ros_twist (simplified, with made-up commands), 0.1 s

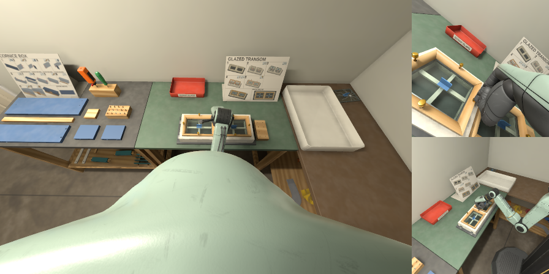R 578 -55 100, 1 0 -100, 100 0 1, 0, tips 27 53 97, 24 52 147, 8 53 90, -13 48 80. Base. Head 0 62. Camera 93 1 814, 47 0 -88, 0 -100 0

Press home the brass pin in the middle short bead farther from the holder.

twist: {linear: {x: 0.000, y: 0.000, z: 0.000}, angular: {x: 0.00, y: 0.00, z: 0.00}}
gripper: {position: 0.000}
thumb: {thumb_x: 0.000, thumb_y: 0.000, thumb_z: 0.000}
index: {index_x: 0.000, index_y: 0.000, index_z: 0.000}
middle: {middle_x: 0.000, middle_y: 0.000, middle_z: 0.000}
ring: {ring_x: 0.000, ring_y: 0.000, ring_z: 0.000}
cmd_vel: {linear: {x: 0.000, y: 0.000}, angular: {z: 0.00}}
head: {pan: 0.00, tilt: 0.00}
